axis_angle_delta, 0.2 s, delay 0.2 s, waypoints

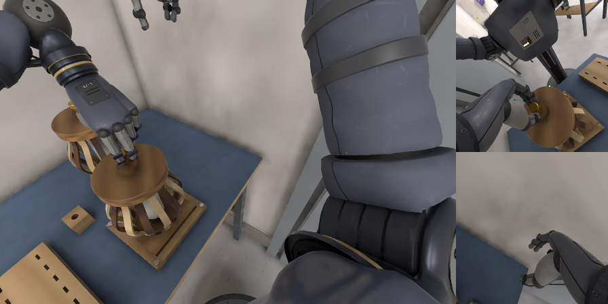R 596 -238 452, 0 0 -100, 33 -94 0, 58, tips 15 10 125, 24 83 126, 6 84 126, -10 40 66, -22 39 59. L 443 -46 287, 1 0 -100, 98 19 1, 19, tips 14 -29 124, 24 -63 125, 6 -63 125, -10 -43 56, -22 -42 51. Base. Camera 113 -50 570, 53 -42 -73, -62 -79 0

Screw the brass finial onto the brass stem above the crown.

right position: -0.1 0.1 0.1; rotation: 0.81 -0.11 -0.58 0.6; gripper: 5.9; thumb: 0.0 -0.1 0.0; index: 0.0 0.0 0.0; middle: 0.0 0.1 0.0; little: 0.0 0.0 0.0
left position: 0.0 0.1 -0.1; rotation: 0.02 0.00 -1.00 21.1; gripper: 0.5; thumb: 0.1 -1.4 -0.4; index: -0.1 0.7 -0.2; middle: 0.0 0.7 -0.2; ring: 0.0 0.0 0.0; little: 0.0 0.0 0.1
base: 0.0 0.0 0.0
